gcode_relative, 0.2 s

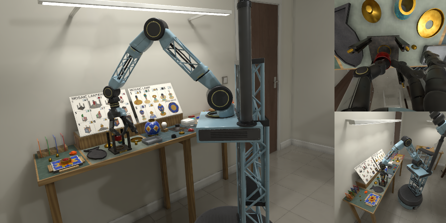R 685 -13 105, -7 0 -100, -74 -67 5, 0, tips 0 -12 175, 30 95 177, 0 9 177, -30 95 177. Base. Camera 64 1252 502, 23 -95 -20, -97 -21 -9

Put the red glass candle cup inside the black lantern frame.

G91 G1 X-0.3 Y-0.2 Z-6.0
